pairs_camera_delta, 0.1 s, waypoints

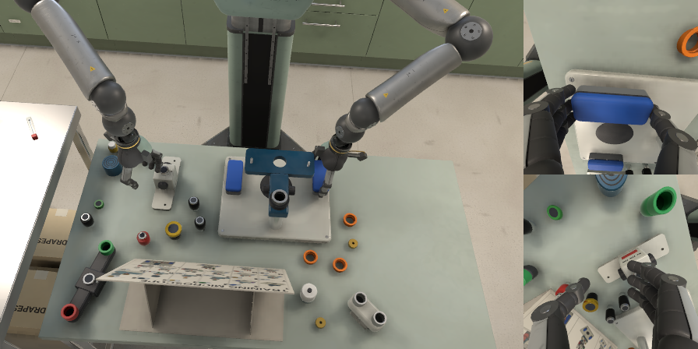R -333 -2 1241, 2 54 84, 50 -73 46, 55, tips 0 -40 145, 23 33 147, 0 32 147, -23 32 147. L 180 1 1332, -21 52 83, -4 84 -54, 104, tips 0 63 145, 23 -59 147, 0 -59 147, -23 -59 147. Base. Camera 1182, 5 -54 -84

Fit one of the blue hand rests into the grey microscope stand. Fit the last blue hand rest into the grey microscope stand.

R: position x=-74 y=+19 z=-6 rotation rx=-0.3 ry=+2.6 rz=+7.7 grip=-23 thumb thumb_x=+0 thumb_y=+18 thumb_z=-3 index index_x=+0 index_y=-10 index_z=-2 middle middle_x=+0 middle_y=-10 middle_z=-2 ring ring_x=+0 ring_y=-10 ring_z=-2 | L: position x=+0 y=+0 z=+0 grip=-15 thumb thumb_x=+0 thumb_y=-34 thumb_z=+0 index index_x=+0 index_y=+20 index_z=+1 middle middle_x=+0 middle_y=+20 middle_z=+1 ring ring_x=+0 ring_y=+20 ring_z=+1 | base forward=+0 left=+0 turn_left=+0.0
